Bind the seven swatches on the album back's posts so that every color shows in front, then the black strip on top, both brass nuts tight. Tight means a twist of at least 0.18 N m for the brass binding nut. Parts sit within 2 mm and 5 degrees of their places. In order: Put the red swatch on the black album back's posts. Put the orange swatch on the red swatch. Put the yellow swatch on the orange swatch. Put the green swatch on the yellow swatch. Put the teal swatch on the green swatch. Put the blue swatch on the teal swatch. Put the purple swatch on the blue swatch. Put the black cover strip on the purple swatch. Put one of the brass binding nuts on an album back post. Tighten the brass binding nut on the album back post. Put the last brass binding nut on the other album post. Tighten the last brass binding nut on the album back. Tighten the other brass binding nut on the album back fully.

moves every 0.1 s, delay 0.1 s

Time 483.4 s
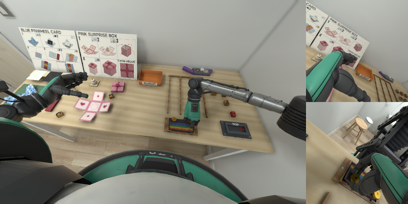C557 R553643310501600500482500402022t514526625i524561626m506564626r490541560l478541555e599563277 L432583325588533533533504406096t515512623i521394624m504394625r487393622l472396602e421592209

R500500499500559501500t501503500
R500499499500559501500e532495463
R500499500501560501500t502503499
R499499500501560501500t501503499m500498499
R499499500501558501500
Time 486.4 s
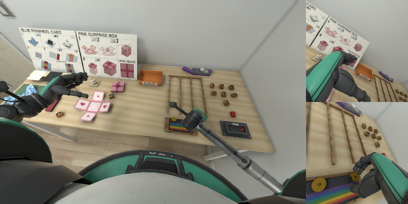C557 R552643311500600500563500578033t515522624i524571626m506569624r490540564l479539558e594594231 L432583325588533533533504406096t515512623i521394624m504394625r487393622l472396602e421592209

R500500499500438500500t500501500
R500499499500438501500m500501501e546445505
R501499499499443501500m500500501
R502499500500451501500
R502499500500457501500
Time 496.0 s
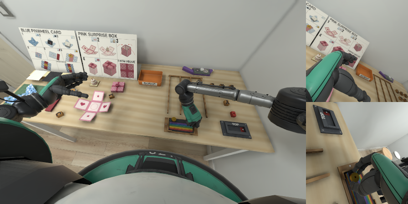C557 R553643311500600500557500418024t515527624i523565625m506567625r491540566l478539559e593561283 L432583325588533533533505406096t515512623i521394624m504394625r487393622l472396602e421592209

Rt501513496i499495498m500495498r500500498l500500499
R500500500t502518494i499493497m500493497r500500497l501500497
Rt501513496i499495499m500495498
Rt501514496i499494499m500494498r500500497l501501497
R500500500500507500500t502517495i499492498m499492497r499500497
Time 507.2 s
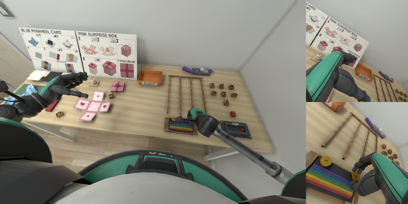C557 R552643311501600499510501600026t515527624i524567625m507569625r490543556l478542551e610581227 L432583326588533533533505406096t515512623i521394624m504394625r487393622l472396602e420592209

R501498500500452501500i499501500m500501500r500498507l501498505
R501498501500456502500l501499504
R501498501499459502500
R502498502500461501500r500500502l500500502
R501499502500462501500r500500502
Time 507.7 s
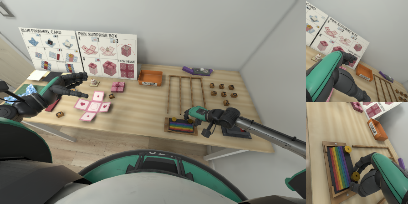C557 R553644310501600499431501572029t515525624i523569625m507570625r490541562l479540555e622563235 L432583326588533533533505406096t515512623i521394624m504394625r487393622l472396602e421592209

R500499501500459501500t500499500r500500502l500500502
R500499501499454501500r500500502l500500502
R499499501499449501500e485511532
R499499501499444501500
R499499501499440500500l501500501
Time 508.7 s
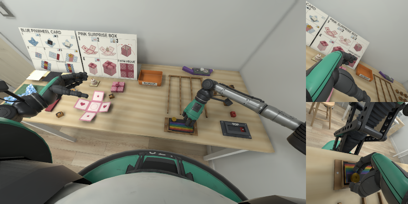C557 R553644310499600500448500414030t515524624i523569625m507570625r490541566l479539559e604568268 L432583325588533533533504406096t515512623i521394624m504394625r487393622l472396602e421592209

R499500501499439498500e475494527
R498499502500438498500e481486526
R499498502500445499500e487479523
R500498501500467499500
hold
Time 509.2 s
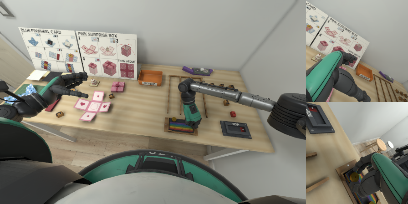C557 R553643311499600500549500413030t515524624i523569625m507570625r490541566l478539560e594562281 L432583325588533533533504406096t515512623i521394624m504394625r487393622l472396602e421592209

hold
hold
Rt500503500i500497500m500496500
Rt500504500i500496500m500495500
Ri500496500m500495500
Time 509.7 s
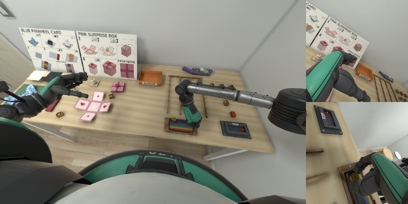C557 R553643311500600500557500418029t515525624i523568625m507569625r490541566l478539560e593561282 L432583326588533533533505406096t515512623i521394624m504394625r487393622l472396602e421592209

Rt500503500i500497500m500497500
Rt500501500i500499500
Rt501514496i499494498m499493497r500500498l501501498
Rt502526491i498488496m499487494r500500497
Rt503527490i498487496m499486494l501500497
Rt502525491r500500497l501500497
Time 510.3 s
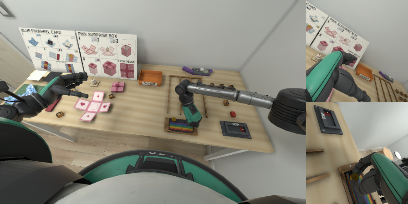C557 R553643311500600500557500418018t515531624i523563625m506564625r490541564l479540558e593561282 L432583326588533533533504406096t515512623i521394624m504394625r487393622l472396602e421592209

Rt502520493i499490497m500488495r500500497
R500500500500507500500t501513496i500494498m500492497l500500498
R500501500500528500500t500511497i500495499m500493498r500501497l500500498
R501502499500549500500t500509497i499496499m500494498l500500498e511506489
R501502499500559501500t500510497m500493498r500501497l500501498
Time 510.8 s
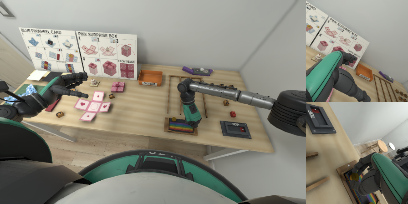C557 R553643311501600500535500406018t515530624i524563625m506564625r490541559l479540554e594562282 L432583326588533533533505406096t515512623i521394624m504394625r487393622l472396602e421592209

R501502499500561501500t501511497r500501497l500501498
R501502499500561501500t502513497i499495499
R501502499500561500500t502515496i499494498m500492497l500501499e531500468
R501502499501562500500r500501499l500501499
R501502499501562500500t502514496i499495498
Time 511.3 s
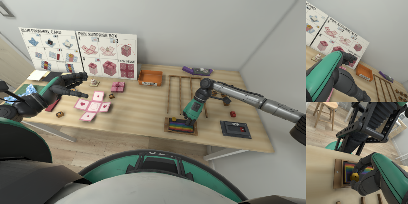C557 R553643311501600499435500424018t515530624i523562625m507564625r490542556l478541552e605564270 L432583326588533533533505406096t515512623i521394624m504394625r487393622l472396602e421592209

R502501499501561501500t502513496
R502501499501559501500e528487459
R502501499501555501500t502515496i499494499m499491497
R501502499501550500500t502516495i499493498m499490496
R501502499501546500500i499492498
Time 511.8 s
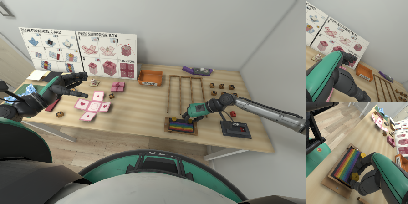C557 R553643311500600499401501517018t515531624i524563625m506565625r490543556l478542551e620559250 L432583326588533533533505406096t515512623i521394624m504394625r487393622l472396602e421592209

R501502499501541501500t502515496
R500501498501538501500t501514496e502508475
R500502498500539500500e497520471
R500502498500542500500t501513496i499494498m500491497
R500502499501543499500m500492497
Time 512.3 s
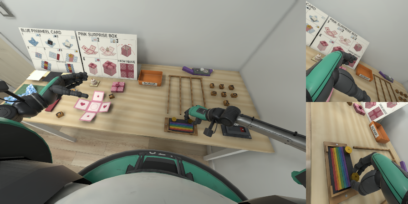C557 R552643310499600499437500578018t515531624i524563625m506564625r490543556l478542551e622561237 L432583326588533533533505406096t515512623i521394624m504394625r487393622l472396602e421592209

R500502499501548499500t502512497
R500501500501555499500t502511497i499495499
R500501500501560500500
R499501500501562499500
R499501500500562499500
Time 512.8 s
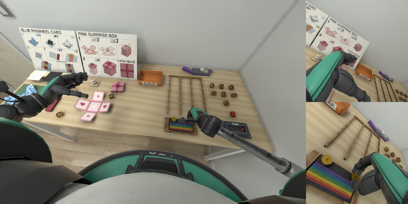C557 R552643311498600500524500597018t516530624i524563625m506564625r490543556l478542551e612578230 L432583326588533533533505406096t515512623i521394624m504394625r487393622l472396602e421592209

R499501500500562499500
R499501500500547499500
R499500499500523499500
hold
R500501499499501499500
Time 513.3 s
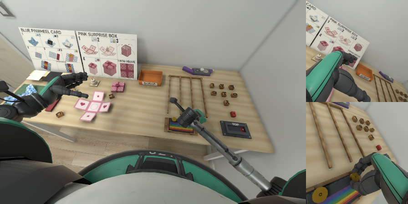C557 R553643311499600501584500555018t516530624i524563625m506564625r490543556l478542551e589597232 L432583325588533533533504406096t515512623i521394624m504394625r487393622l472396602e421592209

Rt501511497m500493498
hold
Rt500510497m500494498
R500500499t500505499i499498499m500497499
R500499499t500499500i500501500m500500499
R500499499500485500500m500501500e519490497
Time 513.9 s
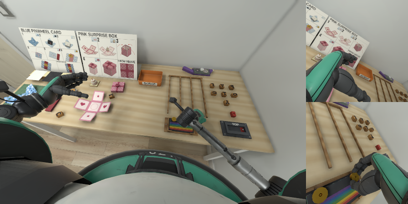C557 R552643311500600500584500554019t516530624i524563625m507564625r490543556l478542551e588597233 L432583326588533533533504406096t515512623i521394624m504394625r487393622l472396602e421592209

R501500500500462500500t500498500i500501500m500501500
R501500500500445500500t500498500i500502500m500502500
R501500499500439500500t500497500i500503500m500503500
R501499499500438501500e554447499
R501499499499439501500t500499500
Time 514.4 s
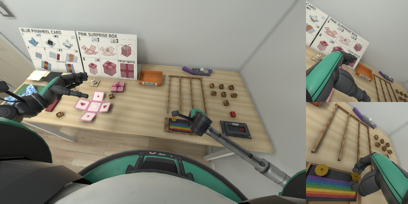C557 R552644311501600500533500594025t516526624i524566625m507567625r490543556l478542551e606584229 L432583326588533533533505406096t515512623i521394624m504394625r487393622l472396602e421592209

R501499500499444501500t499500500i500502500r500500503l500499504
R501498501500452501500t499499500r500499504l500499503
R501498501500457502500r500499503
R501498500500460502500r500497504l500500502e509475520
R502498501500462501500r500498504
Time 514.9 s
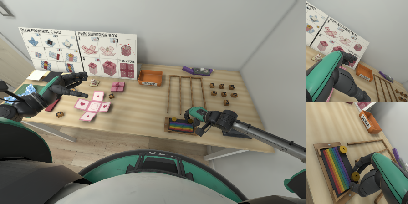C557 R553644310501600499444502583029t515525624i524569625m507569625r490542559l478541554e621564234 L432583325588533533533505406096t515512623i521394624m504394625r487393622l472396602e421592209

R502498502500463501500l501498503
R500499502500461501500r500500502l501498503
R499499501500457501500r500500502
R499499500500453501500
R499499501499448501500l500501501
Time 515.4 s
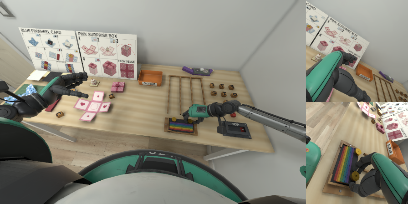C557 R553644310501600500404501528030t515524624i524569625m507569625r490540564l479539558e621561244 L432583326588533533533504406096t515512623i521394624m504394625r487393622l472396602e421592209

R499499501499443500500
R499499501499440500500r500501501l500500501e472510544
R500500501500439499500
R500500501500439499500r500500501
R499500501500439499500e468497540
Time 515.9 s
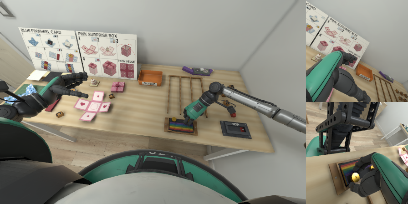C557 R553643310499600500424500435030t515524624i524569625m507569625r490540566l478539559e609566263 L432583325588533533533504406096t515512623i521394624m504394625r487393622l472396602e421592209

R499500501500439498500
R500499502500439498500
R500500501500439498500e477493523
R500499501500440498500
R500499501500458498500e490489514
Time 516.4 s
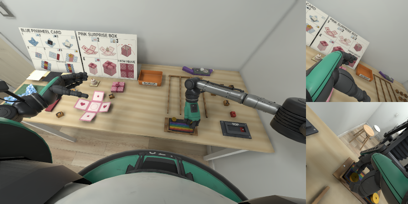C557 R553644311499600500521500402030t515524624i524569625m507569625r490540566l478539559e596564278 L432583325588533533533504406096t515512623i521394624m504394625r487393622l472396602e421592209

R500500501500481499500
hold
hold
Rt500501500i500499500m500498500
Rt500504500i500495500m500495500
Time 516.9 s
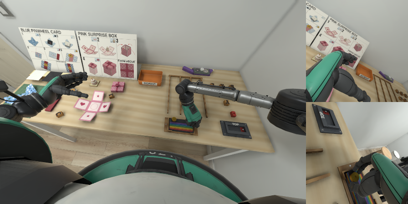C557 R553643311500600500556500417029t515524624i524569625m507569625r490540566l478539559e593561282 L432583325588533533533505406096t515512623i521394624m504394625r487393622l472396602e420592209

Rm500495500
Rt500503500i500495500m500494500
Rt500503500i500495500m500500499
R500500500501504500500t500504499i499498499m499496498
R500500500501523500500t501517495i498493497m499490496r500501498l501501498
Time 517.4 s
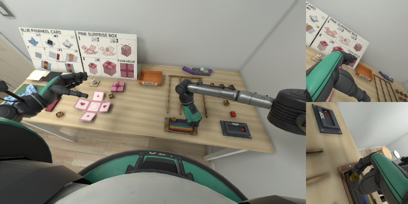C557 R553643311500600500555500417021t515528624i524563626m507565626r490540566l478539559e593562282 L432583325588533533533505406096t515512623i521394624m504394625r487393622l472396602e421592209

R501501499500545500500t503528489i498487495m499484494r500500497
R501502499500557500500t503523492i499490497m499488495r500500497l501501497e515506485
R501502499500559500500t503525490i498489496m499487494r500500497
R501502500500559501500t503528489i498488496m499485494r500500497l500500498
R502502500501559501500t504531487i497486495m500484493r500500497l500500498
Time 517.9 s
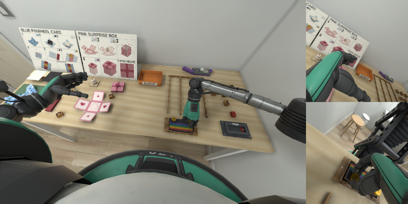C557 R553644311501600500476500403017t515530623i524562625m505563625r490540562l479540556e599564276 L432583325588533533533504406096t515512623i521394624m504394625r487393622l472396602e421592209

R502501499501559500500r500500497l500500498e532498464
R502501499501559500500r500500497l500501498
R502501499501560501500l500501498
R502502499501559501500t504530487r499501498l500501498
R502501499501557501500e525485462
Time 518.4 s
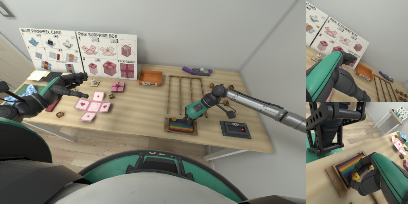C557 R553644311501600499404500473017t515531623i523562625m506563625r491540558l479541553e614564258 L432583326588533533533504406096t515512623i521394624m504394625r487393622l472396602e421592209

R502502500501555500500
R502502499501550500500t504529488r500501499l500501499
R501501499501543500500e509495477
R501501499501539500500e504506476
R500502499501539500500t503528488r500502499e498518472
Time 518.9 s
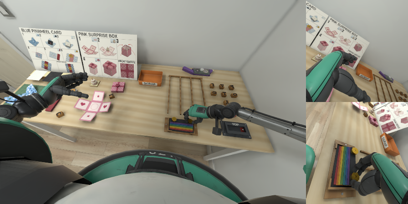C557 R553644311500600499417500556017t515531623i524563625m506563625r490542556l478542551e623558243 L432583326588533533533504406096t515512623i521394624m504394625r487393622l472396602e421592209

R500502499501540500500e491528469
R500501499501540500500
R501501499501528499500
R501501500t504527489m500484493
R501501500500503499500
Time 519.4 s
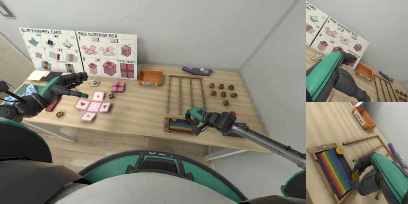C557 R553644311499600500463500593017t514531623i524563625m506563625r490543556l478542551e620568231 L432583326588533533533505406096t515512623i521394624m504394625r487393622l472396602e421592209

hold
hold
R500502499500520499500
R500501499500538499500
R501501499500533500500
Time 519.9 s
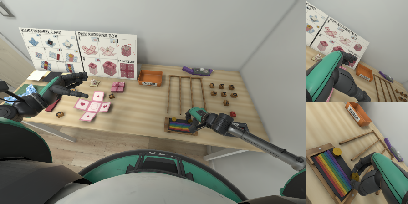C557 R552644311499600500481500598017t516531623i524563625m506563625r490543556l478542551e618571229 L432583326588533533533505406096t515512623i521394624m504394625r487393622l472396602e421592209

hold
R501501499500503499500
hold
hold
R500501500500521500500
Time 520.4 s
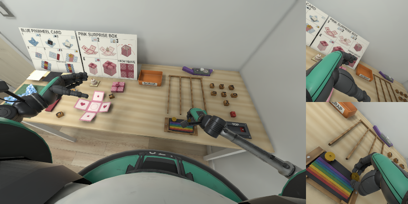C557 R553644311499600500502500600017t515531623i524563625m506563625r490543556l478542551e613578227 L432583326588533533533504406096t515512623i521394624m504394625r487393622l472396602e421592209

R500501499500539500500t502526489m499485493
R500501499500532500500
R500501499500514499500
hold
Rt504527489
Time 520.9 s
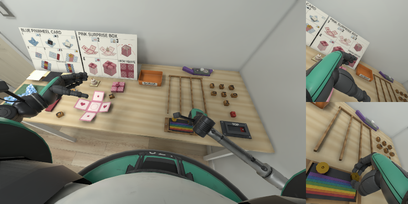C557 R553644311499600501539500592017t514531623i524562625m506563625r490543556l478542551e603587225 L432583325588533533533504406096t515512623i521394624m504394625r487393622l472396602e421592209

R501501499499503500500
R500501500499521500500
R500501500500537500500
R500500499500531499500
hold
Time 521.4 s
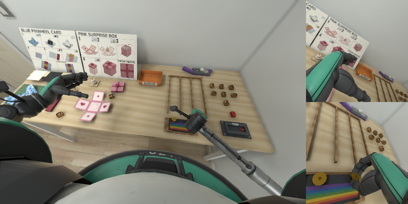C557 R552644311499600501566500575017t514531623i524562625m506563625r490543556l478542551e595593226 L432583326588533533533505406096t515512623i521394624m504394625r487393622l472396602e421592209

hold
hold
R500500499500521500500
R500500499500539500500e458518514
R499500499500533500500
